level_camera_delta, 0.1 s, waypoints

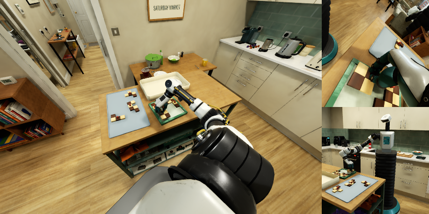R 4 600 507, 0 100 0, -90 0 -43, 3, tips 16 37 124, 24 54 126, 6 56 125, -10 43 56, -22 42 51. Base. Head -44 47. Camera 668, 0 73 68, 100 0 0

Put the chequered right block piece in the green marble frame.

R500505500500500500497t501511497i498495499m500495498r500500500l501499501 B500500500 E503499
